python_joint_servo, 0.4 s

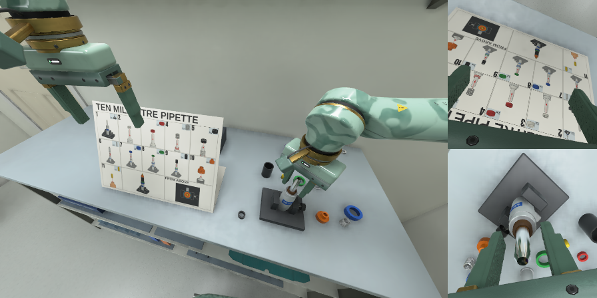R joints 117 42 -102 124 -112 98 -85, 415 -155 141, 0 0 -100, 71 71 0, 40. L joints 157 53 -119 113 164 -116 91, 414 261 320, 0 0 -100, 1 100 0, 110. Torso joints 248. Base. Camera 186 8 485, 71 7 -70, 10 -99 0
right.servo_j([2.039, 0.741, -1.788, 2.165, -1.953, 1.719, -1.488])
right.gripper.move(0.040)
left.servo_j([2.747, 0.925, -2.083, 1.977, 2.858, -2.022, 1.593])
left.gripper.move(0.110)
torso.move(0.248)
base.move(0.000, 0.000, 0.000)

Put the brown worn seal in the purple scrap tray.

right.servo_j([2.010, 0.742, -1.803, 2.170, -1.981, 1.693, -1.468])
